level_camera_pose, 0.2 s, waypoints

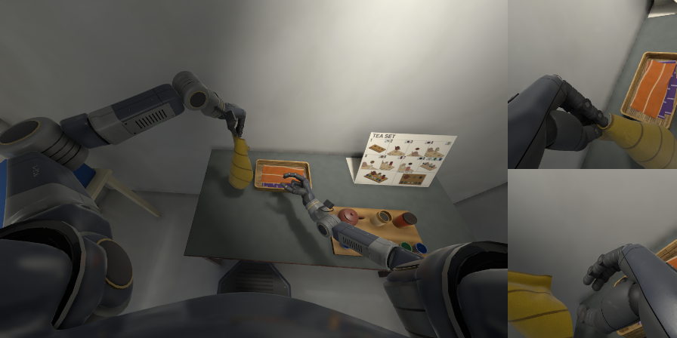R 133 625 362, -92 3 40, 40 0 92, 26, tips 15 26 124, 24 68 125, 6 68 125, -10 40 66, -21 39 59. L -62 437 452, 0 100 0, -68 0 -73, 0, tips 13 -43 124, 26 -48 125, 4 -52 126, -10 -43 56, -22 -41 51. Base. Head 3 56. Camera 872, 0 83 56, 100 0 0
R533656341408503540540500592026t500500500i500500500m500500500r500500500l500500500 L485609363500600500432500427000t500500500i500500500m500500500r500500500l500500500 B500500500 E500500

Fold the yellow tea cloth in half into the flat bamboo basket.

R534654340408501538538500592027i500501500 L485609363500600500423500436000t504478491i494510496m501511493
